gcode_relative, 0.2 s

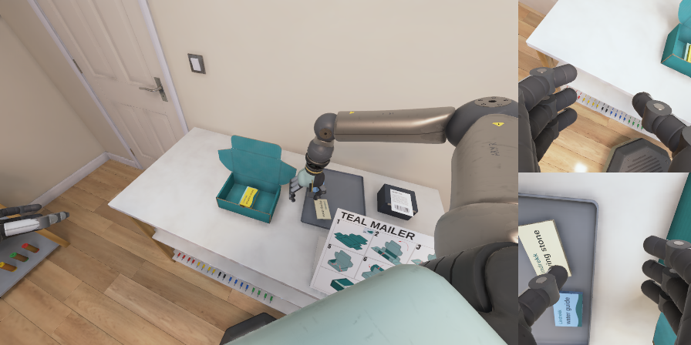R 483 -345 922, 1 3 -100, 47 88 3, 68, tips 0 -44 145, 23 42 147, 0 42 147, -23 42 147. L 497 348 1146, 63 -37 -68, -37 -92 16, 50, tips 0 35 145, 23 -33 147, 0 -33 147, -23 -33 147. Base. Head -20 47. Camera 129 -27 1529, 64 -23 -73, -34 -94 0

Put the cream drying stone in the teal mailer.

T1 G91 G1 X-11.8 Y-42.1 Z-12.2 A-0.1 B0.1 C2.7 S70.1
T1 M100 (thumb) 0.0 -1.0 0.0
T1 M100 (index) 0.0 0.9 0.0
T1 M100 (ring) 0.0 1.0 0.0
T2 G91 G1 X0.0 Y0.0 Z0.0 A0.0 B0.0 C0.0 S50.0
